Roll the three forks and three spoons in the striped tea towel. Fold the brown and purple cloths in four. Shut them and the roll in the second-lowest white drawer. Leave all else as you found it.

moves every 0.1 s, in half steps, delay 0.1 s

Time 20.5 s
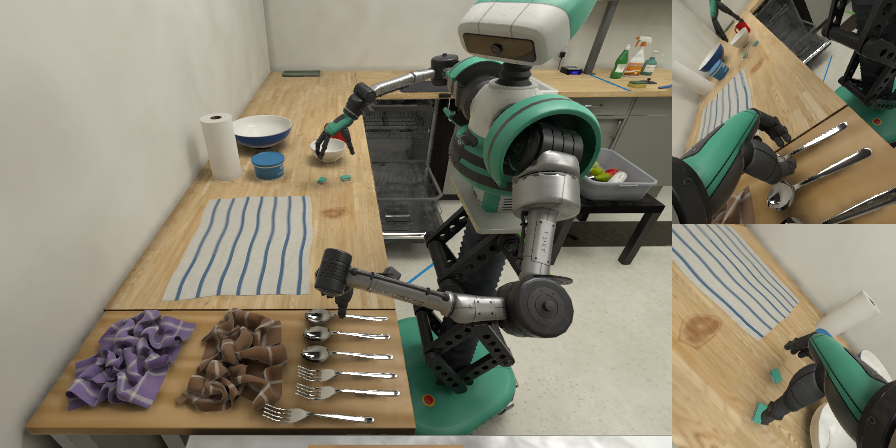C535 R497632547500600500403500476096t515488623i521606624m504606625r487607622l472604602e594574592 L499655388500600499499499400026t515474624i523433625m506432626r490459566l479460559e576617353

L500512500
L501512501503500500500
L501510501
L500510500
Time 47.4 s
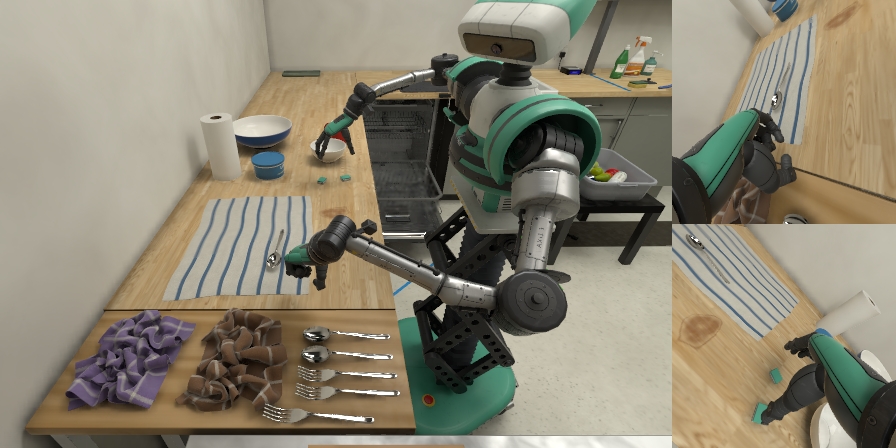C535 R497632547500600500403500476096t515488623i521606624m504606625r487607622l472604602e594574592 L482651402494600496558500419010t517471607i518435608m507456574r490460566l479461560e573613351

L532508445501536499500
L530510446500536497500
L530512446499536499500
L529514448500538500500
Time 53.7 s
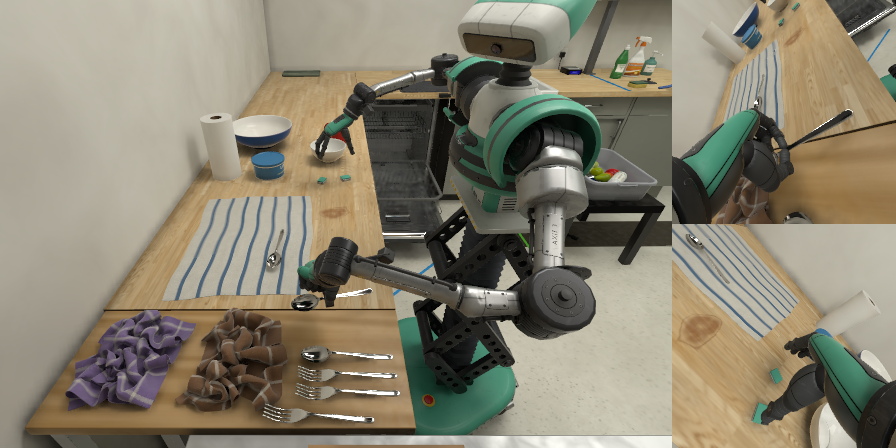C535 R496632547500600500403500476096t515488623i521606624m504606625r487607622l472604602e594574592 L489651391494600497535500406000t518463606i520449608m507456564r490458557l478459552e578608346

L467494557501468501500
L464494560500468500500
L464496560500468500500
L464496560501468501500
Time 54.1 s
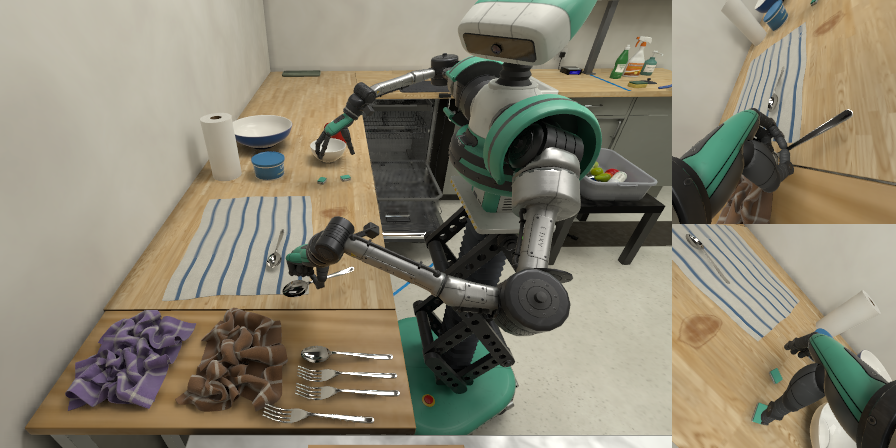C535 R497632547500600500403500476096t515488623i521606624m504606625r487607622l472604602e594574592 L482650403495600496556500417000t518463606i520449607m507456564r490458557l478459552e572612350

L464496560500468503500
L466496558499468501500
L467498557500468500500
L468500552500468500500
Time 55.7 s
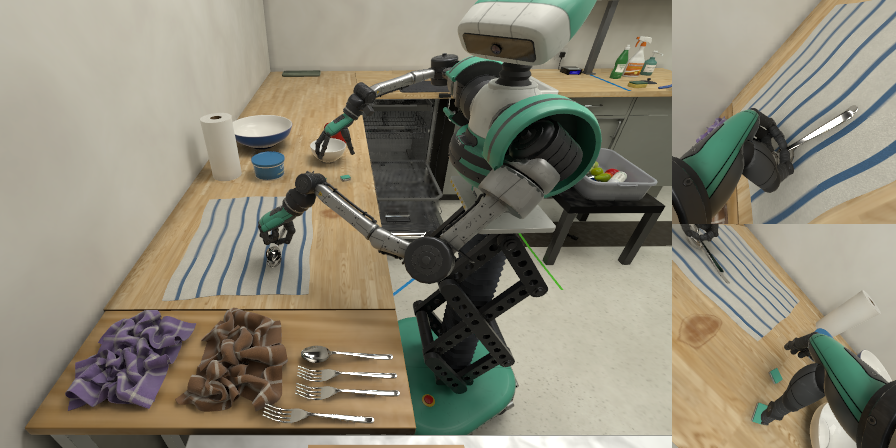C535 R496632547500600500403500476096t515488623i521606624m504606625r487607622l472604602e594574592 L455656446500600493600499494000t518463606i520449608m507456564r490458557l478459552e545625392

L493508513499490501500
hold
L500498500
hold
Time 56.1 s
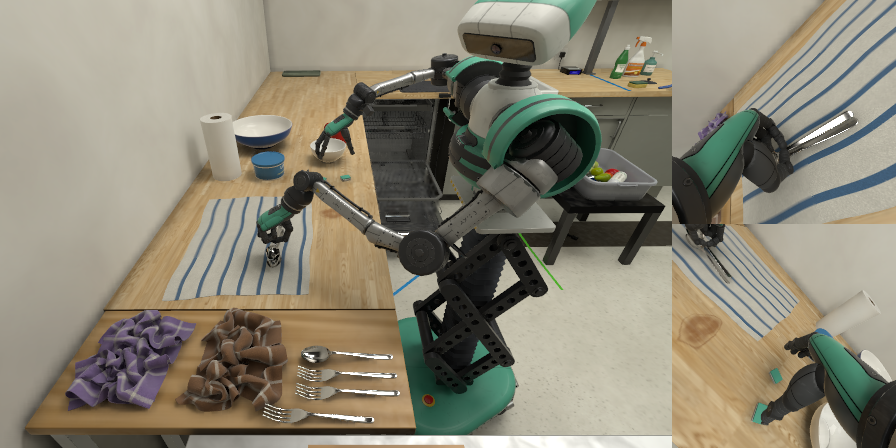C535 R496632547500600500403500476096t515488623i521606624m504606625r487607622l472604602e594574592 L454657448500600493600500501000t518463606i519448608m507456564r490458557l478459552e543624398

L500500500
L500504500
L500508500
L500510500
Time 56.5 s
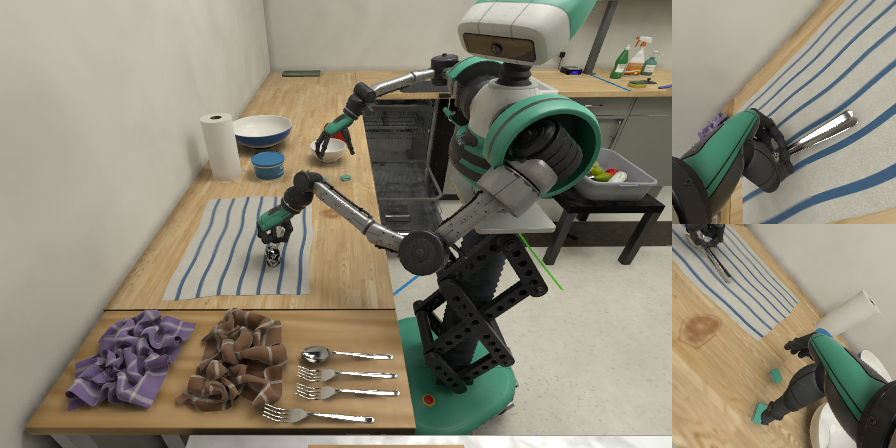C535 R496632547500600500403500476096t515488623i521606624m504606625r487607622l472604602e594574592 L454658449500600493600500501000t518463606i519448608m507456564r490458557l478459552e543625398

L500512500
L500512500
L500512500
L500510500
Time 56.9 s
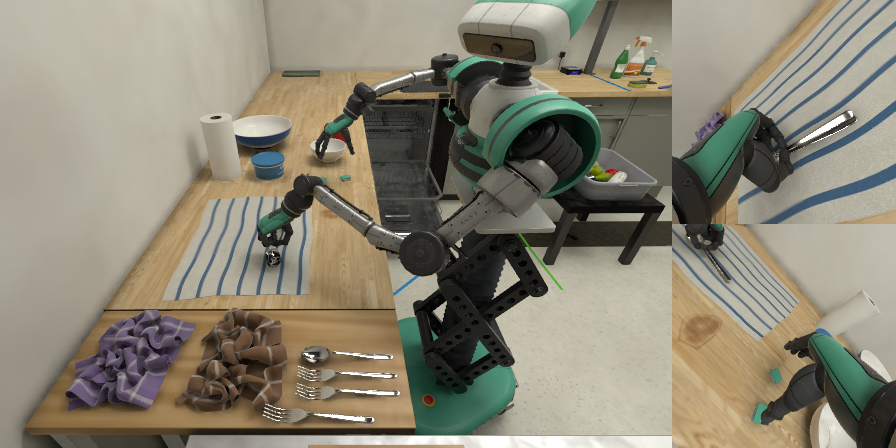C535 R497632547500600500403500476096t515488623i521606624m504606625r487607622l472604602e594574592 L454661449500600493600500501000t518463606i519448608m507456564r490458557l478459552e544625398

L500510500
hold
hold
hold
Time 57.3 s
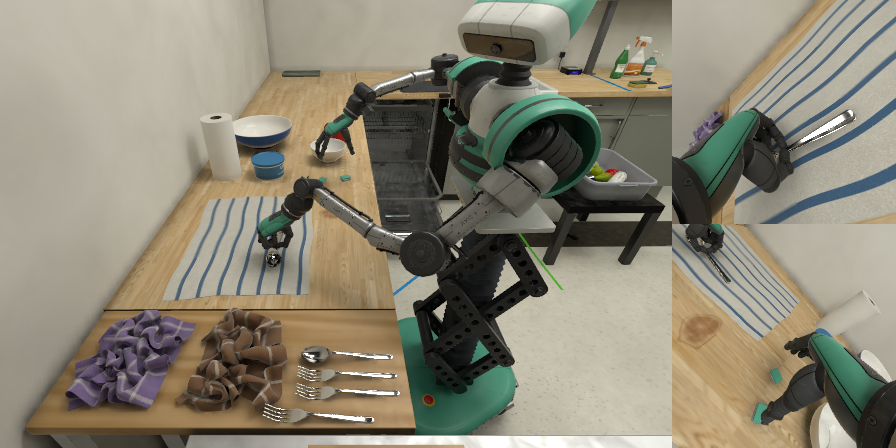C535 R497632547500600500403500476096t515488623i521606624m504606625r487607622l472604602e594574592 L454662449500600493600500501000t518463606i519448608m507456564r490458557l478459552e544625398

Lt500497498
Lt500499500i500501500
L501500499t500501500i500499500
Lt500502500i500498500
Lt500502500i500497500
Lt500503500i500497500
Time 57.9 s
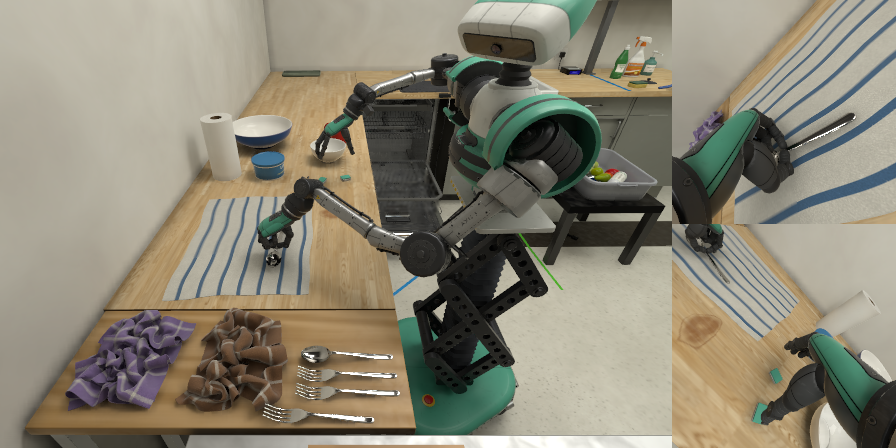C535 R496632547500600500403500476096t515488623i521606624m504606625r487607622l472604602e594574592 L454662448500600493600500501000t518464606i519447608m507456564r490458557l478459552e544626398

Lt500507500i499491500m500501504r500501502l500500502
Lt500505500m500500506r500503504
Lt500502500i499494500m500500506r500502506l501502504
Lm499500506l500501503
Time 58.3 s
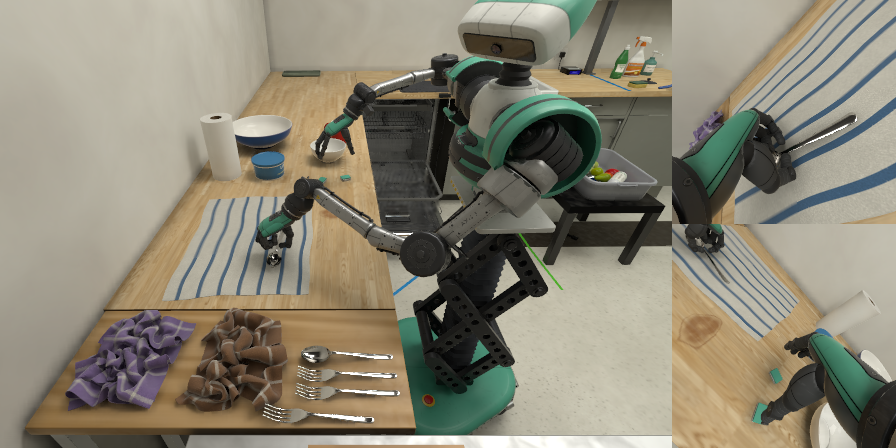C535 R497632547500600500403500476096t515488623i521606624m504606625r487607622l472604602e594574592 L454662448500600493600500501008t517470606i518439608m507456569r490460560l478459554e544626398

Lt500499500r500499503l500500503
Lr500500502l500500502
Lm500500501r500500502
Lm500500501r500500502
Ll500500501
L500494500t500502500i500498500
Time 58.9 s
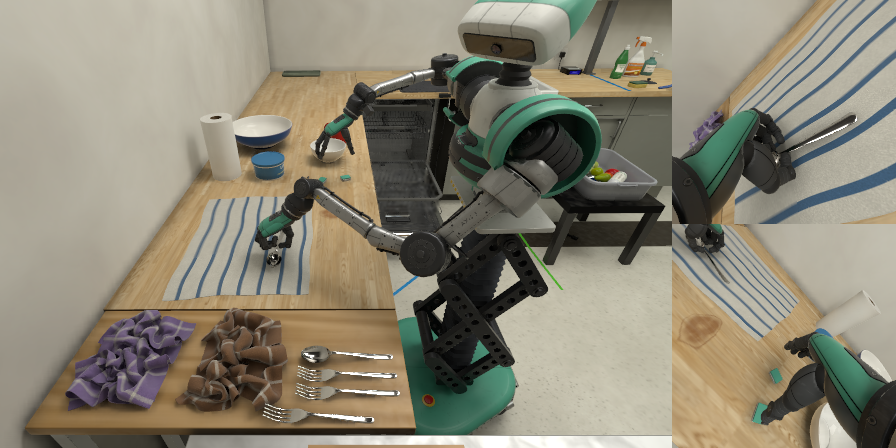C535 R497632547500600500403500476096t515488623i521606624m504606625r487607622l472604602e594574592 L454662448500600493600500501007t518469606i518437608m506457573r490460565l478460558e544626398

L500474500
L501456499500504500500l501501501
L507458490500514500500
L512470475500526500500
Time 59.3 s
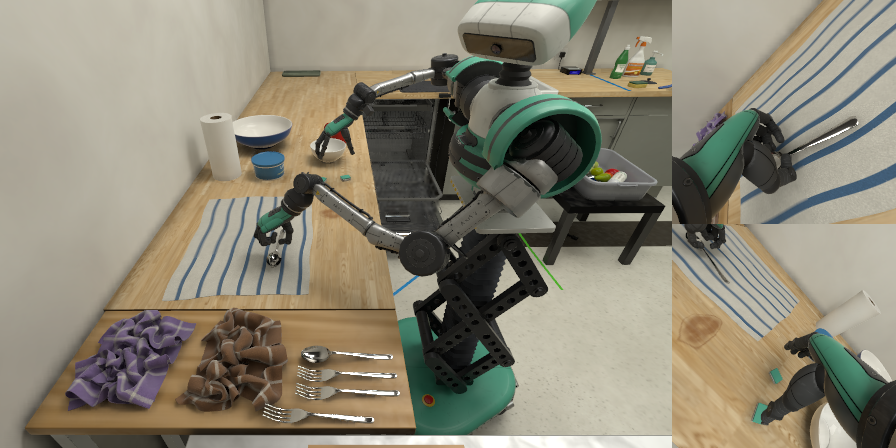C535 R496632547500600500403500476096t515488623i521606624m504606625r487607622l472604602e594574592 L454658448500600493600500500010t518471606i518436608m506457574r490460566l478460559e544625398

L524480454500532500500
L533482435501534499500
L540486418501536499500e543494406
L546488406501536499500e552488399
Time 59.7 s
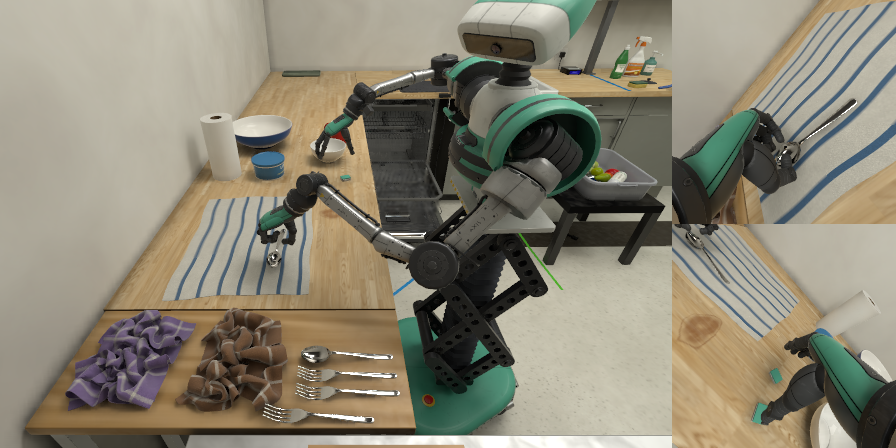C535 R496632547500600500403500476096t515488623i521606624m504606625r487607622l472604602e594574592 L458653440498600493598500479010t518471606i518435608m506457574r490460566l479461560e548625386

L551492400500536500500e560482400
L551494400500536500500
L548496406501536499500
L544496413500536497500
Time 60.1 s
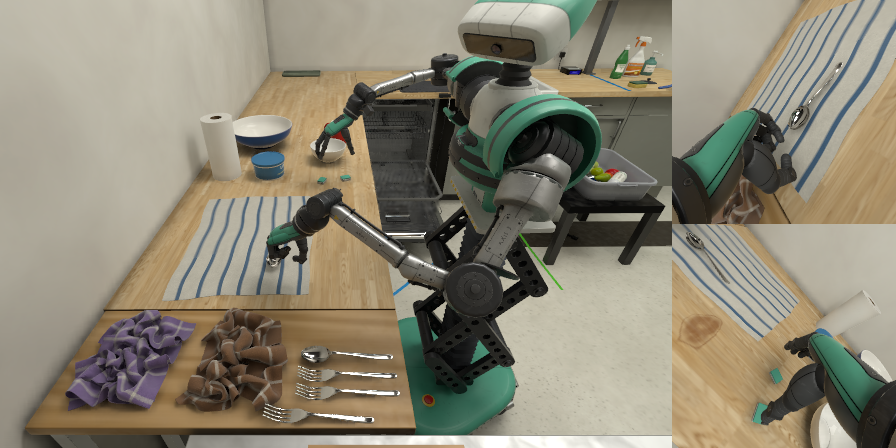C535 R497632547500600500403500476096t515488623i521606624m504606625r487607622l472604602e594574592 L468651420496600493589501455010t518471606i518435608m506457574r490460566l479461560e560621366

L538498423500536497500
L535500429501536499500
L533502432501534499500
L533502435501534499500
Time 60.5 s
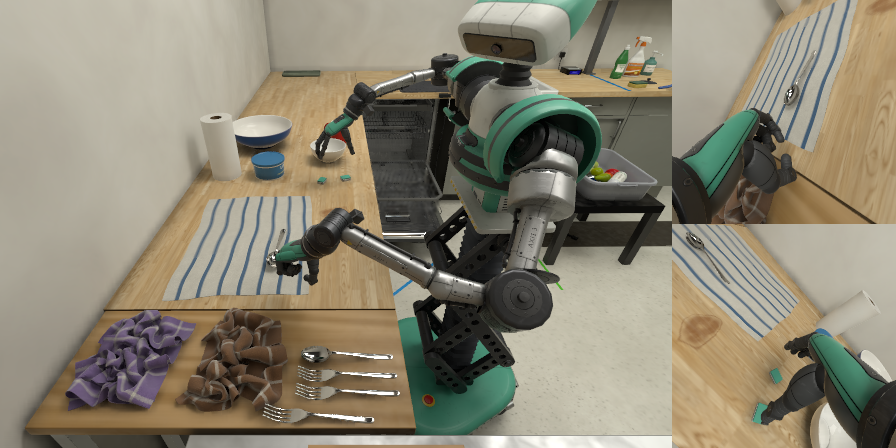C535 R497632547500600500403500476096t515488623i521606624m504606625r487607622l472604602e594574592 L476650404495600495574500433010t518471606i518435608m506457574r490460566l479461560e570614353

L531504436501536499500
L531506436500536500500
L530508438499536499500
L530508441499536499500
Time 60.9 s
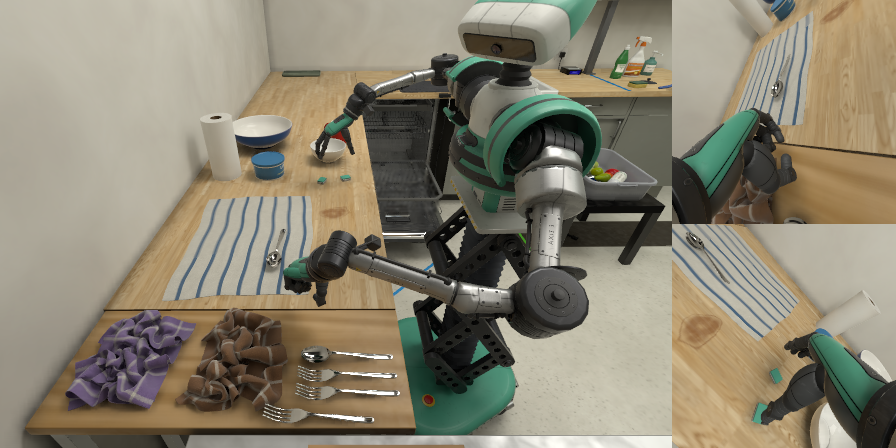C535 R497632547500600500403500476096t515488623i521606624m504606625r487607622l472604602e594574592 L483651390494600497555501417010t518471606i518435608m506457574r490460566l479461560e577608346

L530510444500536497500
L530512444500534500500
L530514444500534500500
L529514445499536499500
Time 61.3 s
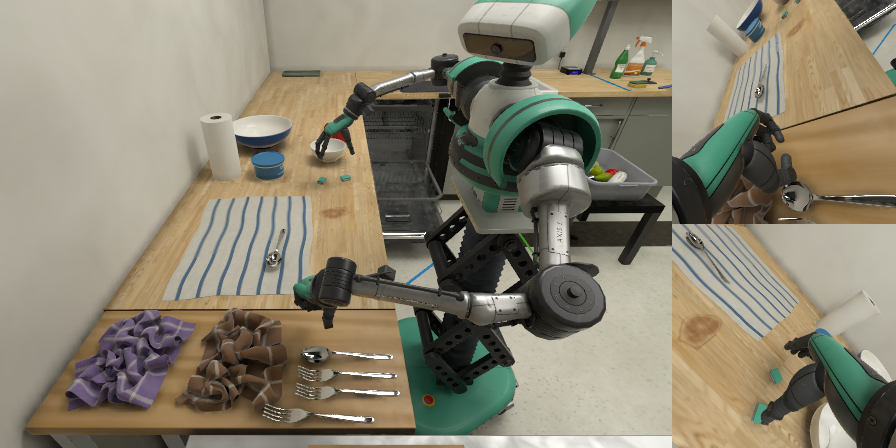C535 R497632547500600500403500476096t515488623i521606624m504606625r487607622l472604602e594574592 L489653378493600498532500405010t518471606i518435608m506457574r490460566l479461560e579605344

L526514448499536499500
L525516452501534499500
L520516461501528499500
L514512473499520499500
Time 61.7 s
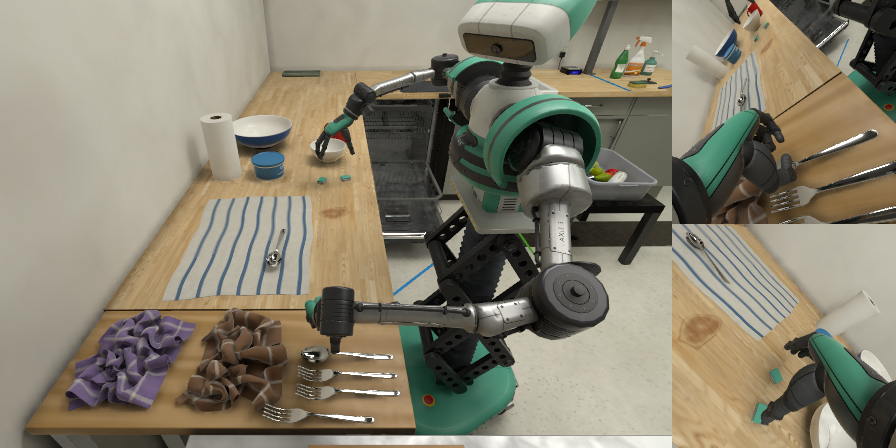C535 R497632547500600500403500476096t515488623i521606624m504606625r487607622l472604602e594574592 L495657367493600500508501400010t518471606i518435608m506457574r490460566l479461560e579604344

hold
hold
hold
L500500500
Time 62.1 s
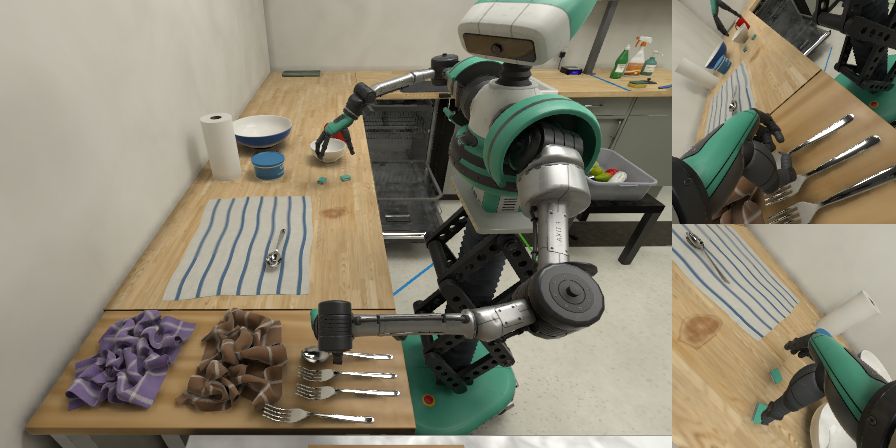C535 R497632547500600500403500476096t515488623i521606624m504606625r487607622l472604602e594574592 L497658364493600500499500400010t518471606i518435608m506457574r490460566l479461560e578605344

L500504500
L500510500
L500512500
L500512500
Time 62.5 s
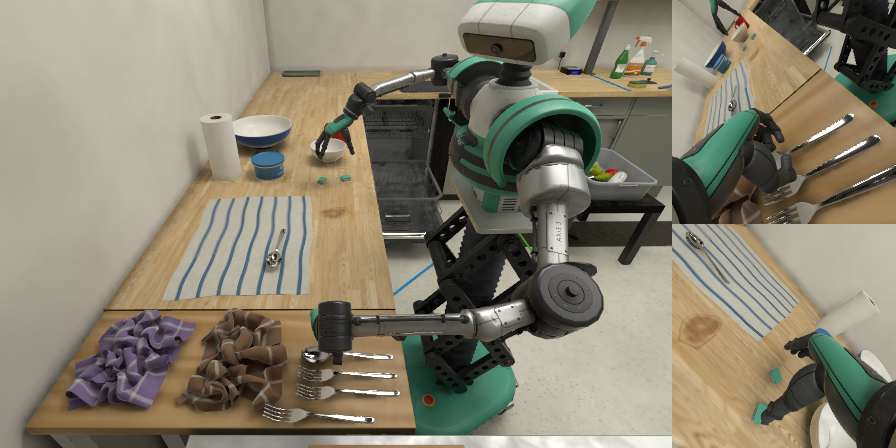C535 R497632547500600500403500476096t515488623i521606624m504606625r487607622l472604602e594574592 L497659364493600500499500400010t518471606i518435608m506457574r490460566l479461560e578605344

L500510500
L500512500
L500512500
L501512499
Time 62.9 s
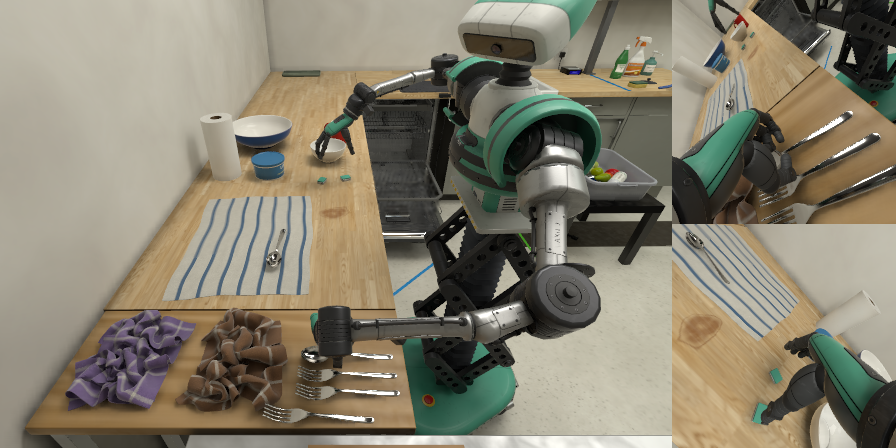C535 R497632547500600500403500476096t515488623i521606624m504606625r487607622l472604602e594574592 L497662364493600500499500400010t518471606i518435608m506457574r490460566l479461560e578606345

L501510499
L501510501
L501510501
L500508500
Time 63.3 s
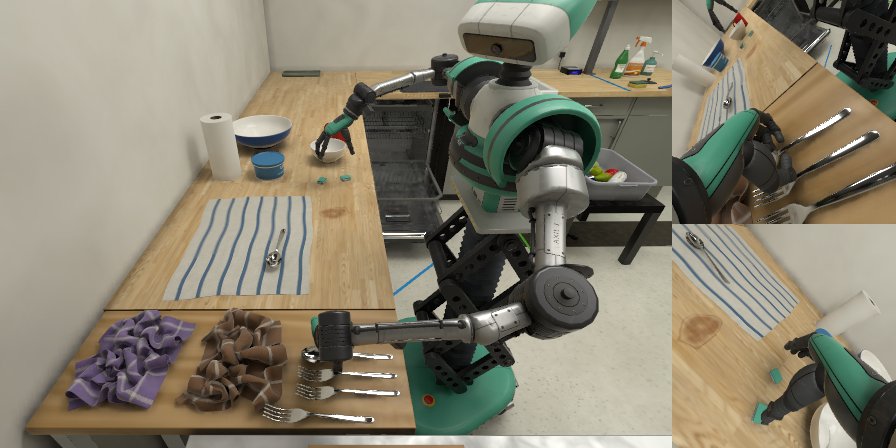C535 R497632547500600500403500476096t515488623i521606624m504606625r487607622l472604602e594574592 L497664364493600500499500400010t518471606i518435608m506457574r490460566l479461560e578607345

hold
hold
hold
Lt500495500i500505500
hold
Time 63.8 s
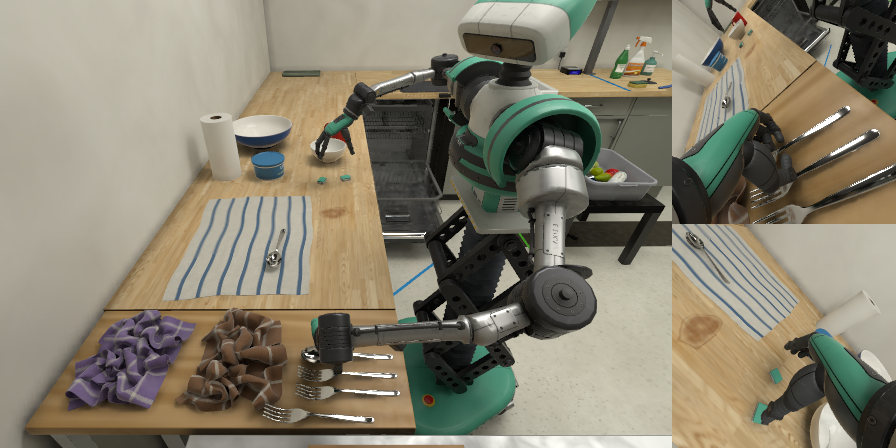C535 R497632547500600500403500476096t515488623i521606624m504606625r487607622l472604602e594574592 L497665364493600500499500400010t518471606i518435608m506457574r490460566l479461560e578607346

Li500505500
Li501505500
Lt500499500i501505500
Lt500499500i501505500
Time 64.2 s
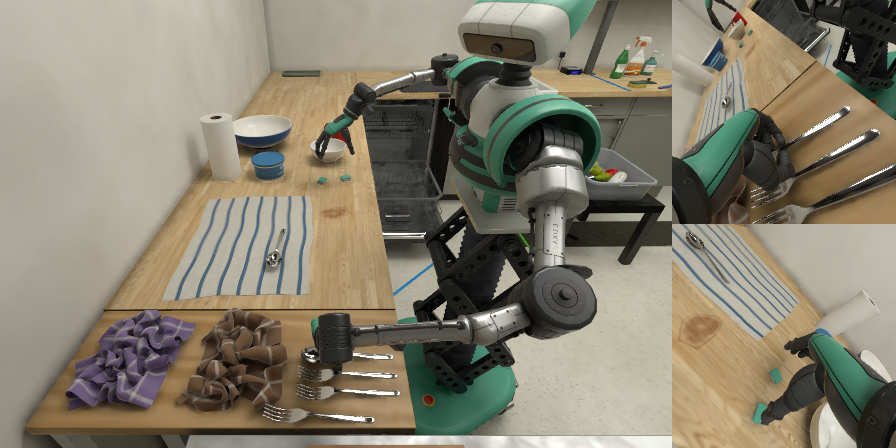C535 R497632547500600500403500476096t515488623i521606624m504606625r487607622l472604602e594574592 L497665364493600500499500400001t518466606i519442608m506457574r490460566l479461560e578607346

Lt500498500i500505499
Lt500497500i500505499
Lt500497500
Lt500500499i500501499
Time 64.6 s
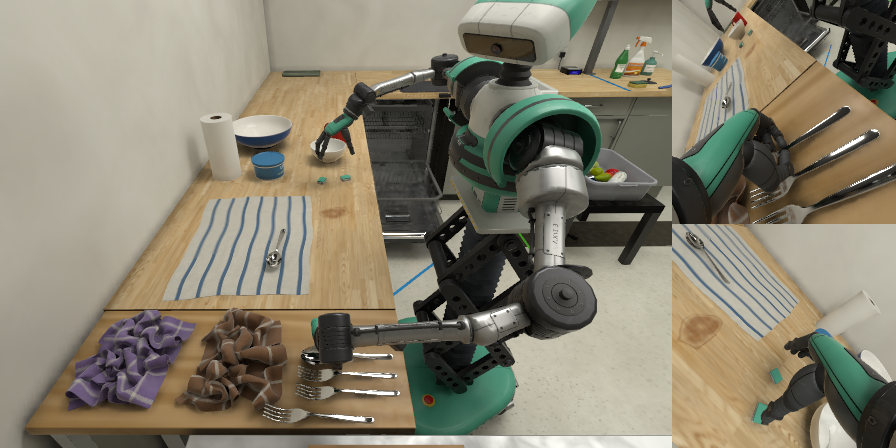C535 R497632547500600500403500476096t515488623i521606624m504606625r487607622l472604602e594574592 L497665364493600500499500400000t518464607i519447608m506457574r490460566l479461560e578607346

Lt501498498i501503498m500500498r500500497l500500498
Lm500500497
Lt500496498i500504498m500500497r500500497l501500497
L501498501500502500500i500503499m500500497r500500497
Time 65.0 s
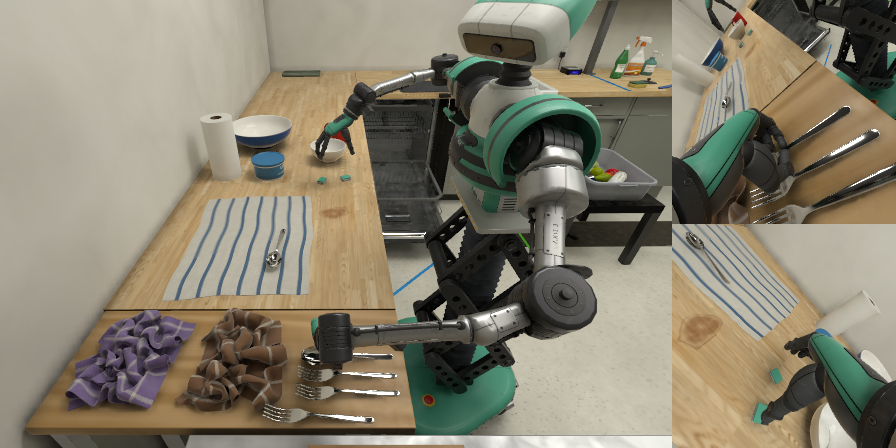C535 R497632547500600500403500476096t515488623i521606624m504606625r487607622l472604602e594574592 L497665364493600500499500400000t518464606i519448607m506457572r490460564l479461558e578607346

Lm500500497r500500497l501500497
L500500500m500500497r500500497
Li501504498m500500497r500500497l500500498
L500498500
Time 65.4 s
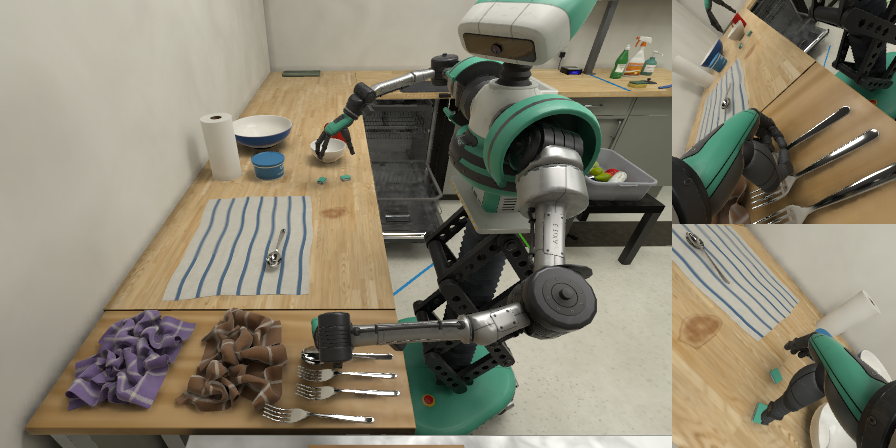C535 R497632547500600500403500476096t515488623i521606624m504606625r487607622l472604602e594574592 L497665364493600500498500400000t518463605i519448608m506457568r490460560l479461555e578607346

L500490500m500499498r500499498l500499498
L500484500
L500480500
L500482500m500499499r499499499l500499499
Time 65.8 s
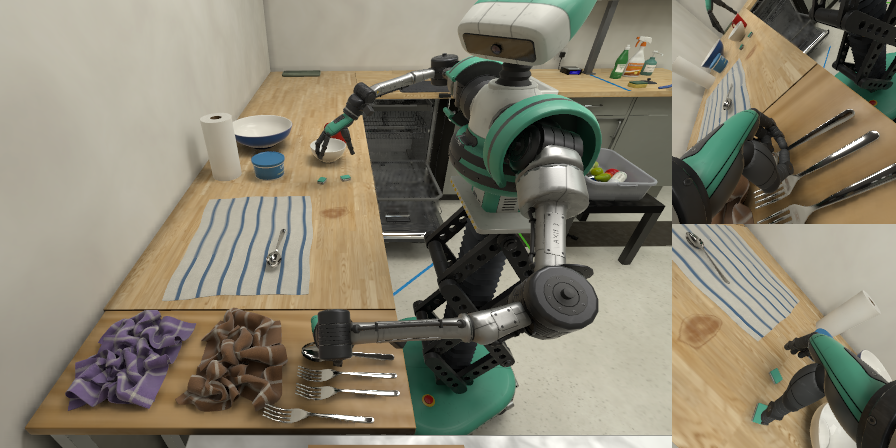C535 R496632547500600500403500476096t515488623i521606624m504606625r487607622l472604602e594574592 L497663364493600500498500400000t518463606i520449607m506456566r491459558l479460553e578607345

hold
hold
hold
L497482506500494500500
